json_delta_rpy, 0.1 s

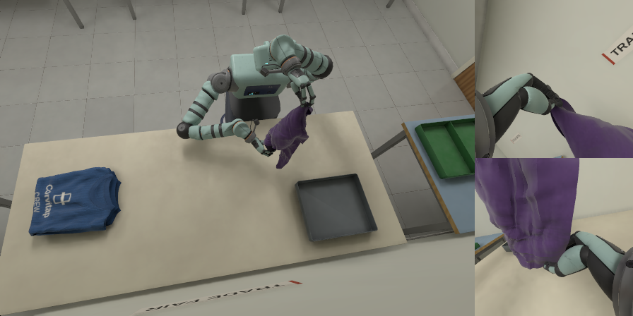R 494 0 128, 1 89 -46, 100 -1 0, 6, tips 13 31 104, 18 50 105, 4 50 105. L 557 -1 586, 66 23 -71, -67 -23 -70, 0, tips 11 -47 99, 17 -36 101, 0 -48 105. Base. Camera 980 -313 1202, -39 11 -92, 13 99 6

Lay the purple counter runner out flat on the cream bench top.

{"right": {"grip": 0.00}}
